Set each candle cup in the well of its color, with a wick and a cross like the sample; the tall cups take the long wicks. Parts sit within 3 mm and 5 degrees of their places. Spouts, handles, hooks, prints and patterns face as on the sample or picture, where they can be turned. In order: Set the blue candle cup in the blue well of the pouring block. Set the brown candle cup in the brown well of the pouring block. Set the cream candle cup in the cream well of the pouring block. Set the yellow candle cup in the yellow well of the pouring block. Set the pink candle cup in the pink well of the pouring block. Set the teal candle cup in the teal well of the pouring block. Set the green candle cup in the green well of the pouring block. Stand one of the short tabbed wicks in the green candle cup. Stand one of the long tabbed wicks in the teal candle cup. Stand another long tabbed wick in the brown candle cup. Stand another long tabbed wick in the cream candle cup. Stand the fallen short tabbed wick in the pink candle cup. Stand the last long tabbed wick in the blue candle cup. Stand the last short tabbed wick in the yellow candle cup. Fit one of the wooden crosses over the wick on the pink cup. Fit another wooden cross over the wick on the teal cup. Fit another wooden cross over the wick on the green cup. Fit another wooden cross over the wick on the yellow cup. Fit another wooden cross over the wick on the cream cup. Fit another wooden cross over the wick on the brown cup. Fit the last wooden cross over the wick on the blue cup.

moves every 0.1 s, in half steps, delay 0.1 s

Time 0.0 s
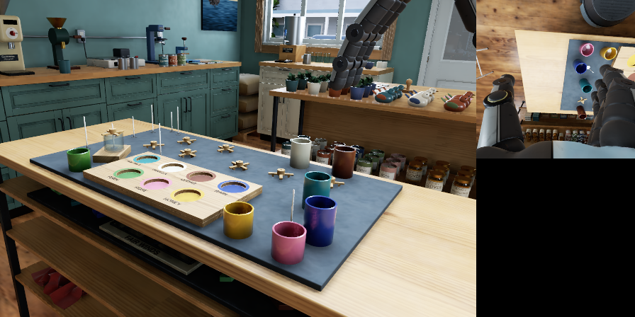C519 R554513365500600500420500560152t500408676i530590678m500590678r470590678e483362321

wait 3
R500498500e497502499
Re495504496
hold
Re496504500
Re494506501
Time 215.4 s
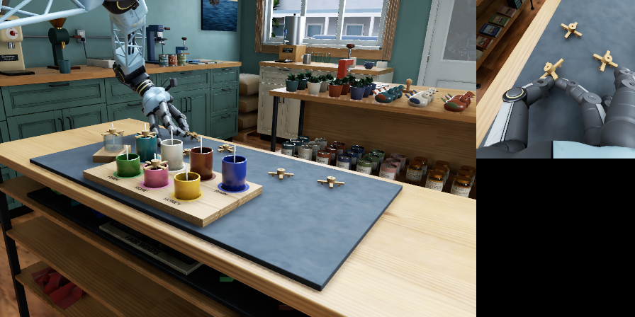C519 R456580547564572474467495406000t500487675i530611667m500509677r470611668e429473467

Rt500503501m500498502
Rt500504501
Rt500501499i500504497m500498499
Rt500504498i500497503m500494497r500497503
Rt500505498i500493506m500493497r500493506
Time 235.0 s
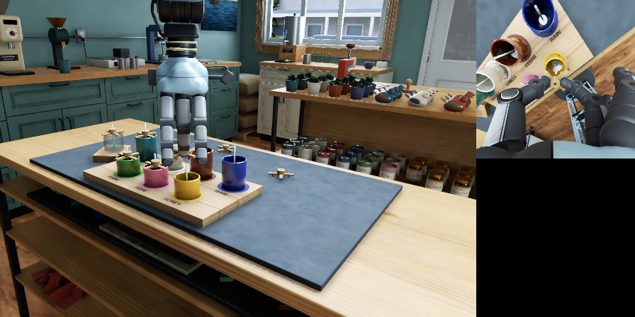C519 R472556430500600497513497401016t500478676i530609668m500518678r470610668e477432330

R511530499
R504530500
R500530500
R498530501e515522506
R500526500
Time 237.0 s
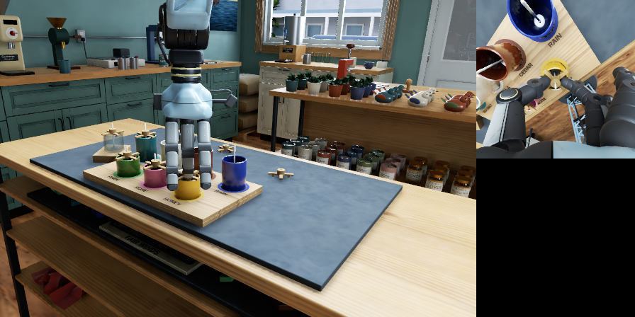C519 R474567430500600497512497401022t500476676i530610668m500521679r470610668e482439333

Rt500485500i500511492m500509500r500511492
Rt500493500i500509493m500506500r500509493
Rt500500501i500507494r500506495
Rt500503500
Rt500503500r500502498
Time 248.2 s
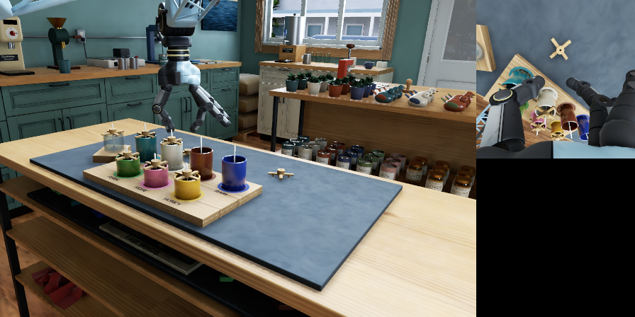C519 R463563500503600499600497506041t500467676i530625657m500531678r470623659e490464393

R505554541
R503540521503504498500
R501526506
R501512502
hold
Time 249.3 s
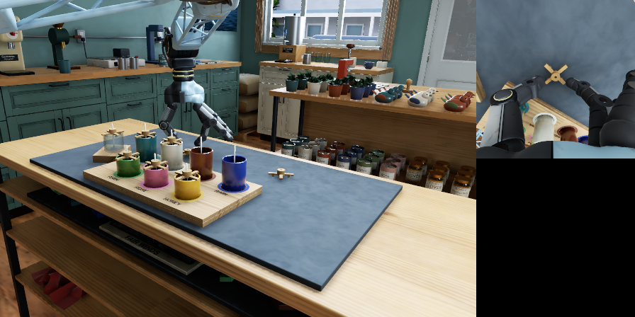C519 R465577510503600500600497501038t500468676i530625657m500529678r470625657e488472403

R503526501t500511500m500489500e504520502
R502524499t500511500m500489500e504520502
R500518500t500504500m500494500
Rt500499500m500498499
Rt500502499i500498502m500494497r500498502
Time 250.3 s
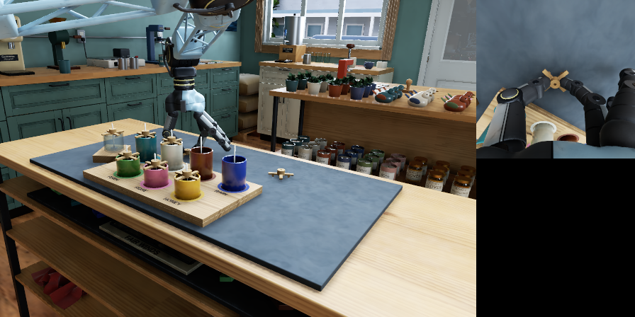C519 R465582511503600500600497501016t500478675i530617664m500518678r470618663e489477404

R500488500i500494504r500499501
R501474497r500499500
R502450492500498500500i500499500r500501499
R504430482
R509416463500496500500r500498501
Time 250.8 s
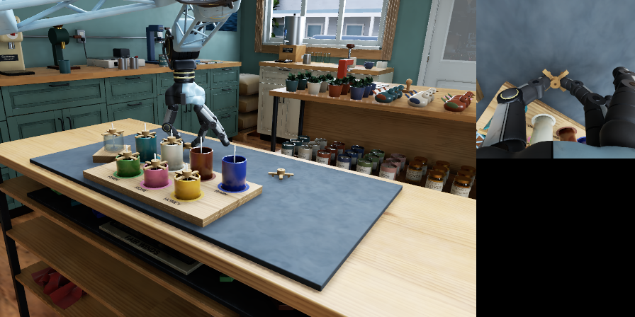C519 R466575510503600500600497502016t500478675i530609668m500518678r470614666e489473403

R515416441500494500500e510452432
R521426424498494501500e513456417
R524438413498496501500t500503499i500499501m500494498r500497502
R525450406498496501500t500504499i500497502m500493498r500495503
R525458398498496501500i500494504r500493504
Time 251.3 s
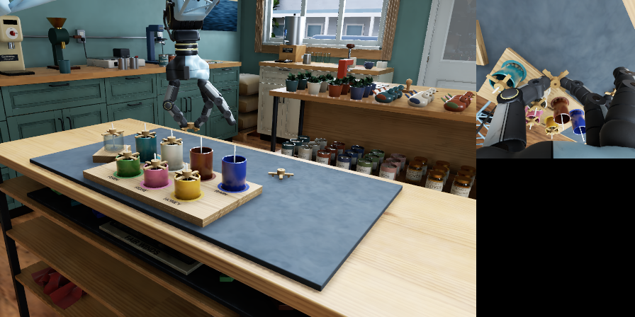C519 R470556492504600501600496506016t500478675i530610668m500518678r470610668e491461385

R529464396498494501500t500505499i500492504m500492497r500493504
R528464399498494501500i500492505m500491497r500492505
R526466403i500492504r500492504e497480396
R522470409498496501500i500494503r500493503
R520482422498496501500
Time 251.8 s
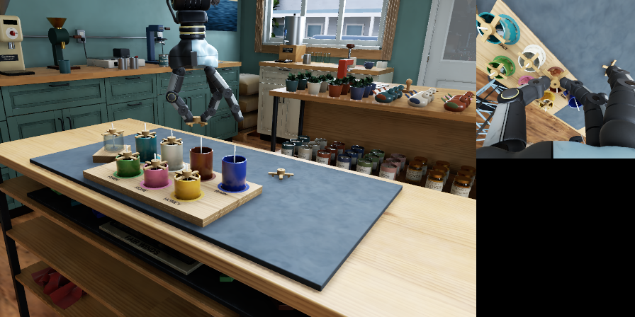C519 R476547467504600501599496510015t500478676i530599674m500517678r470599674e491452358

R516492438498496501500
R511504462m500493497
R505510481t500503499i500503499m500496499r500503499
Ri500507497m500497499r500508496
Ri500509495r500510495
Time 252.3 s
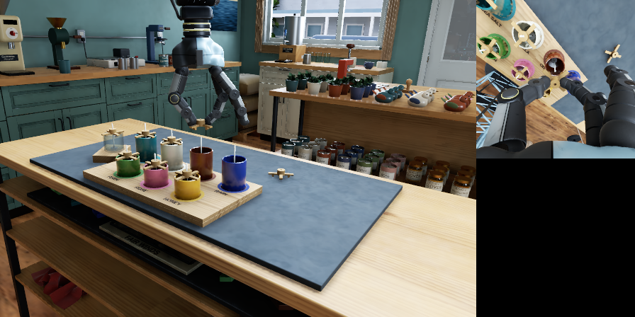C519 R479546455503600501599496512016t500478676i530598675m500517678r470597675e489451343

R500500500i500508495r500509495
Ri500507496m500495498r500507496
hold
hold
R500510504
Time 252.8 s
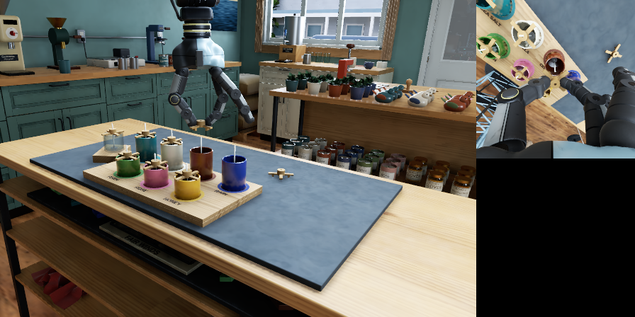C519 R479546455503600501599497512016t500478676i530609669m500518678r470609669e489451344

R499520507500498500500
R500530512500496500500
R500532509
R498534505500498500500
R499532503
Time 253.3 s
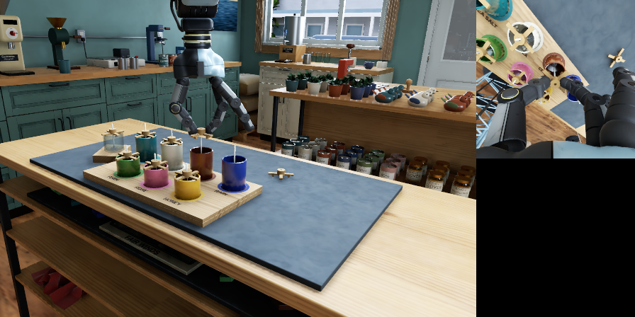C519 R479552457503600500599497514016t500478676i530609669m500518678r470609669e491454346

R500532500
R500530500
R499524498
R500518500
Re504512500
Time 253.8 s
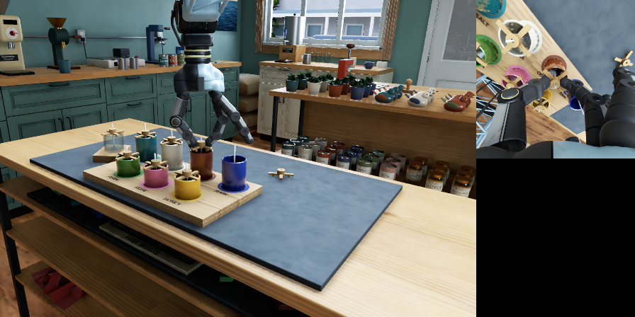C519 R479560457503600500599497515016t500478676i530609669m500518678r470609669e493457348

hold
R500500500
hold
Rt500502499i500501499m500497499r500501499
Rt500501500i500501500m500499500r500501500
R500502500t500499500i500500501m500501500r500499500
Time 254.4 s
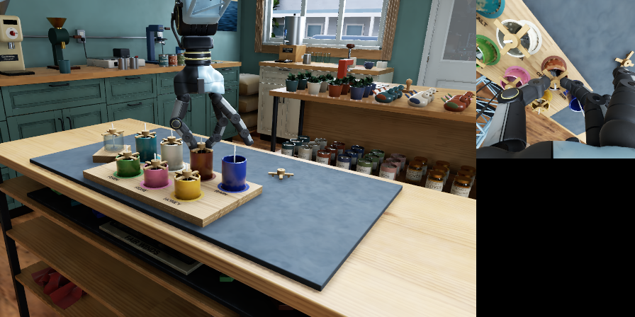C519 R479561457503600500599497515016t500478676i530609669m500518678r470609668e493459348

Ri500499501r500499501
R500500500t500498500i500499500m500501500
Ri500499500
R500496500t500496500i500498500m500503499
R498488501t500492500i500508494m500507499r500505496
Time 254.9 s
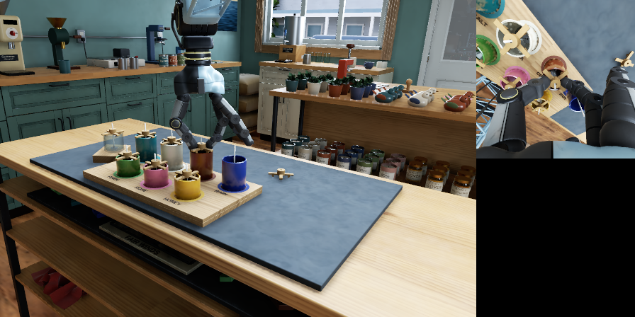C519 R479561457503600501599497515019t500477676i530605672m500520678r470609669e493459348

R498474501t500489500i500512491m500510500r500510493
R500452500500506500500t500492500i500514490m500509500r500512491
R504434500500514500500i500520485r500510492
R521424504500524500500m500503500r500506495
R538430511500532500500i500512490r500504497
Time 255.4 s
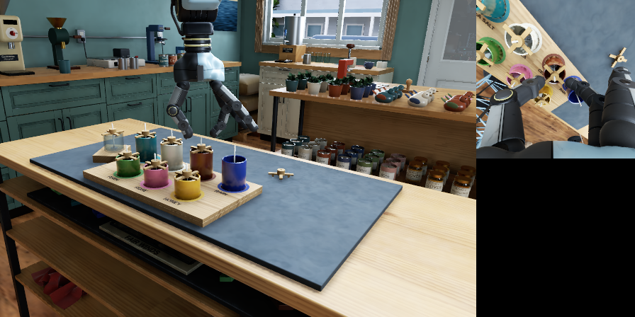C519 R479552458503600501599496510039t500467676i530612667m500530678r470620661e491453347

R564452516500536500500i500505496
R583480520500538500500i500504496r500501499e503502517
R591506522500538500500i500503497
R592520524500536500500
R588530522499536498500r500503497
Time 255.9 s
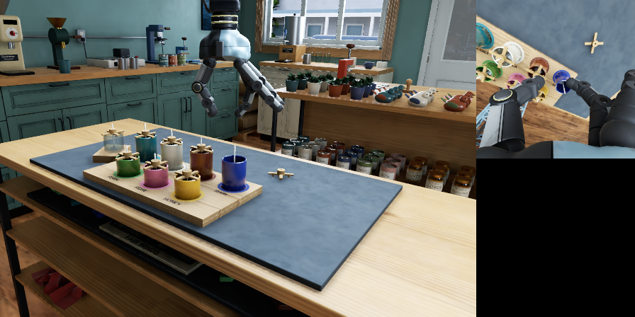C519 R496542461503600500598497479041t500467676i530624658m500531678r470623659e490450349

R588536522499538498500
R583544522501538497500
R580552519501538497500
R572562517501536497500
R564570516501536497500r500504496
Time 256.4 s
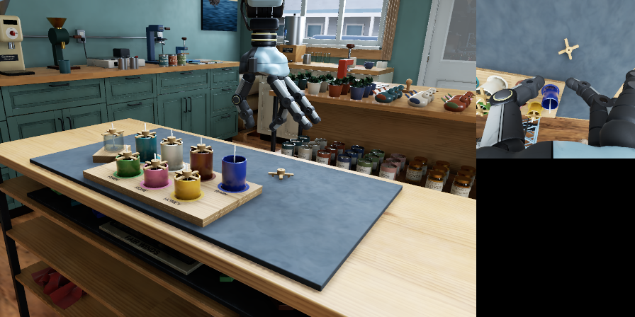C519 R518552466502600498585497448041t500467676i530625657m500531678r470622660e493457358

R549574514501536497500
R535574510501534497500e513546523
R522568506501528497500
R511556503501520497500
R504538502501512497500
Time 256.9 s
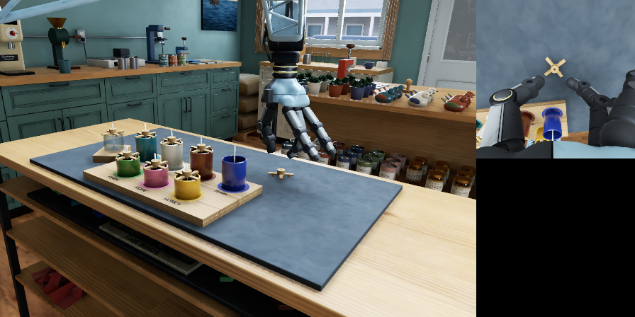C519 R530570469501600497566497425041t500467676i530625657m500531678r470622660e496469365

R500522500501506497500
R500510500
hold
R498500501500500500500
hold
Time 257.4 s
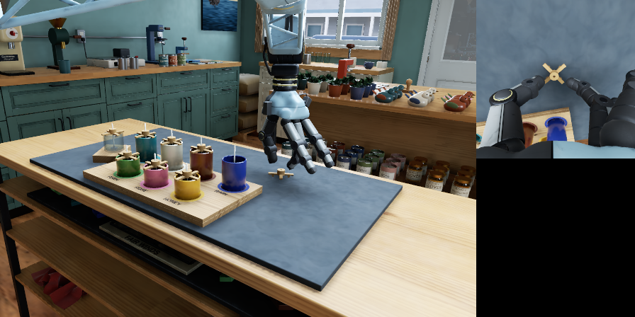C519 R530576469502600497561496421041t500467676i530625657m500531678r470622660e497471366

R500500500
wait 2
R501508502t500503500m500497500r500503497
R502516503t500507500m500493500
R502524503499498503500t500510500m500490500
R501526502t500512500m500489500
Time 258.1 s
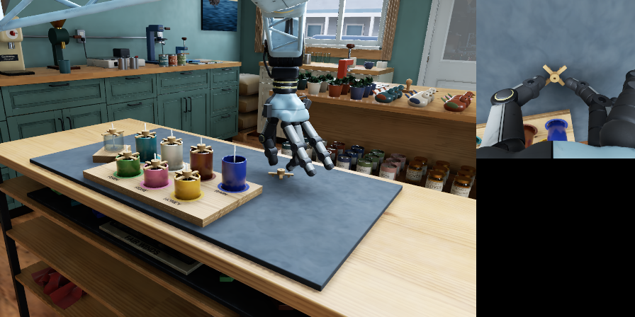C519 R531578470502600497561497421033t500470676i530625657m500527678r470621660e497472367

R500522500500500500500t500512500m500489500
R498516501t500502499i500499501m500496499r500503497
Rt500504498i500493506m500492497r500499500
Rt500504498m500491496r500495504
R500500500t500505498i500492506r500493505
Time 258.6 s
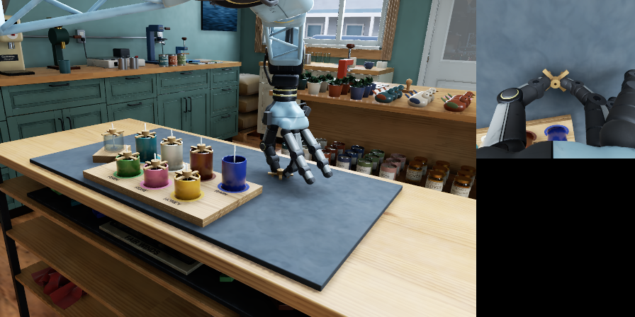C519 R531582470502600497562497421016t500479675i530621660m500518677r470618663e498475368

Ri500492506m500493498r500494504
Rt500503499i500492506m500496499r500498501
Rt500502500i500492505m500497500r500504497
R500498500i500494504r500508494
R500488500i500497502m500497499r500509493
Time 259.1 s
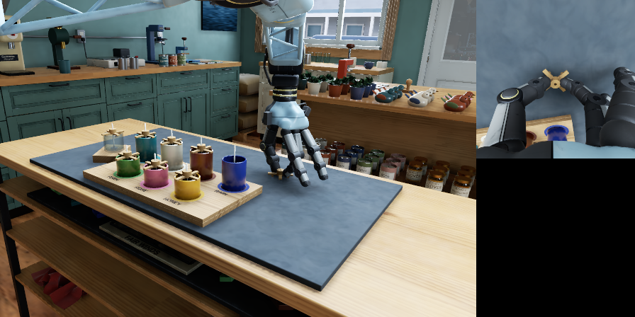C519 R531582470502600497562497421016t500479675i530609669m500518678r470606671e498475368

R499474498500502500500i500501500r500509494
R495450496500510500500
R490428490500518500500
R476414477500524500500t500503499i500501499m500496499
R460412463500528500500t500504499m500495498
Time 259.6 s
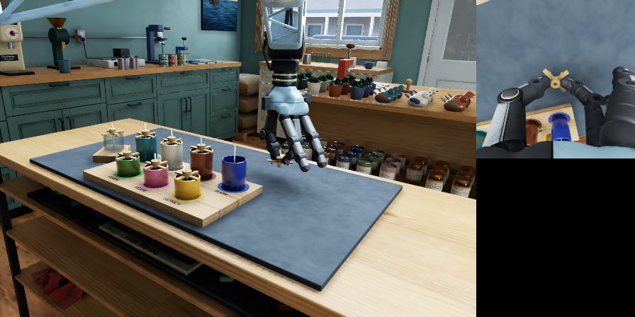C519 R529571469502600497555497416016t500479676i530609669m500518678r470614666e496469366

R445420451500528500500i500500499m500494498r500501499e479432443
R436430444498528501500t500505499i500497502m500493498r500499500
R430442436499528503500i500494504m500492497r500499501
R426450434499528503500t500505498i500492505m500491497r500499501
R427456436499528503500i500493504r500499500
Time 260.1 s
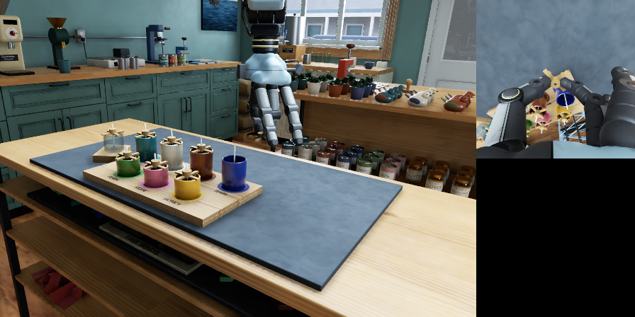C519 R514552455502600497532497405015t500479676i530606671m500518678r470610669e490451352

R432462440498526501500t500506498i500495503
R441472448498520501500i500496502r500499501
R451484459499516503500i500496502r500494504
R469500474499510503500
R486510487499506503500i500497501r500497502
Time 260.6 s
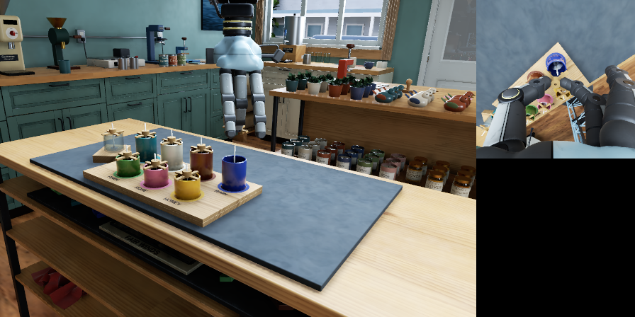C519 R499545442501600497514497401015t500480676i530598675m500518678r470606671e481436339

R495508496t500504499m500493498
R499504498t500502500i500502498m500495499r500504497e505510497
Ri500508496m500496499r500506496
Rt500503499i500510495r500506496
Ri500509495r500503497
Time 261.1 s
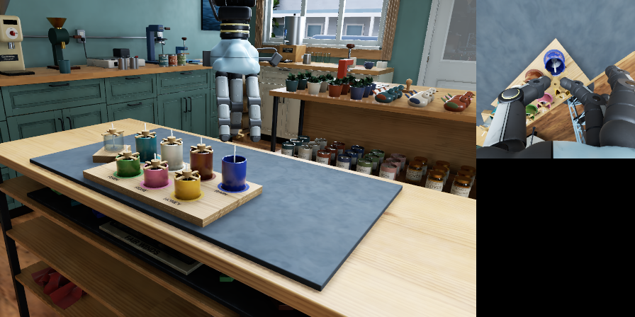C519 R498546441500600497512497401016t500479676i530601673m500518678r470608670e481437337

Ri500506496r500503498
hold
Ri500503498r500499500
R500500500r500501499
R503508501500498500500
R507520501r500500499
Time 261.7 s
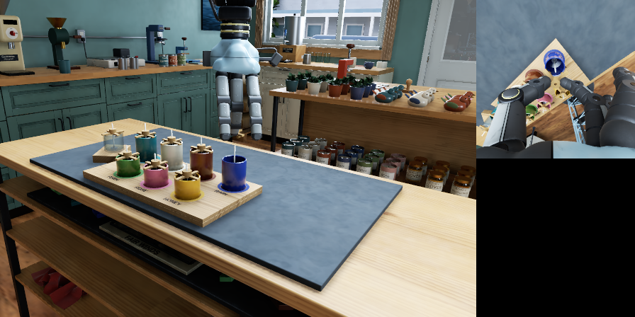C519 R498546441500600497513497401016t500479676i530609668m500518678r470611668e481437337

R510530501500496500500
R510534501
R505534502
R501532502
R499530498
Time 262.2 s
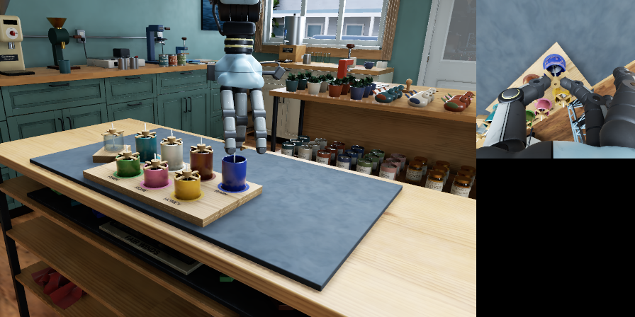C519 R500554442500600497515497401016t500479676i530609668m500518678r470610667e484441339

R499530498
R500524500
R500518500
hold
hold
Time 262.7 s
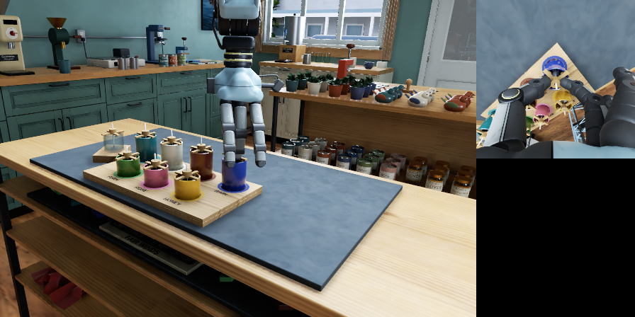C519 R500560442500600497515497401016t500479676i530609668m500518678r470610667e486444340

R500500500
hold
Rt500502499m500496499
Rt500501500m500499500
R500502500t500499500m500501500
hold
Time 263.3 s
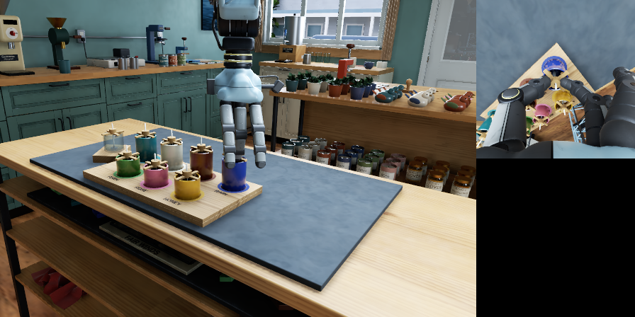C519 R500561442500600497515497401016t500479676i530609668m500518678r470610667e486444340

Rt500499500m500501500
Rt500498500
Rt500496500m500503499
Rt500491500i500505497m500507499r500505497
Rt500486500i500510493m500509500r500508495
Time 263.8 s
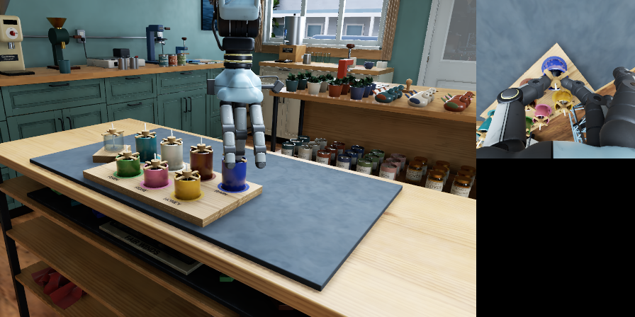C519 R500561442500600497515497401019t500478676i530609668m500520678r470610667e486444340

Rt500482500i500511492m500511500r500511492
Rt500480499i500509493m500511500r500508494
Rt500488500i500506495m500512500r500507495
Rt500492500i500504497m500511500
Rt500498501r500502498
